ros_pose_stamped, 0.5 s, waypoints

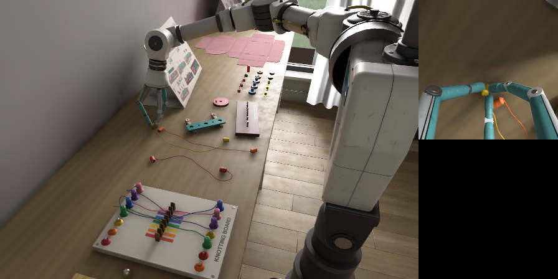R 637 -317 19, 6 21 -98, -97 -24 -11, 9, tips 0 -13 199, 6 3 198, -10 7 199. Base. Camera 114 502 645, 28 -76 -59, -93 -36 1
pose: {position: {x: 0.6373, y: -0.3170, z: 0.0188}, orientation: {x: -0.785, y: 0.609, z: 0.039, w: 0.101}}
gripper: {position: 0.0090}
thumb: {thumb_x: 0.0000, thumb_y: -0.0132, thumb_z: 0.1989}
index: {index_x: 0.0061, index_y: 0.0033, index_z: 0.1983}
middle: {middle_x: -0.0102, middle_y: 0.0074, middle_z: 0.1994}
base: {forward: 0.0000, left: 0.0000, turn_left: 0.000}

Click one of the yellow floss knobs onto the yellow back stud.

pose: {position: {x: 0.6368, y: -0.3170, z: 0.0159}, orientation: {x: -0.785, y: 0.608, z: 0.043, w: 0.110}}
gripper: {position: 0.0188}
thumb: {thumb_x: 0.0000, thumb_y: -0.0169, thumb_z: 0.1988}
index: {index_x: 0.0116, index_y: 0.0067, index_z: 0.1982}
middle: {middle_x: -0.0147, middle_y: 0.0100, middle_z: 0.1994}
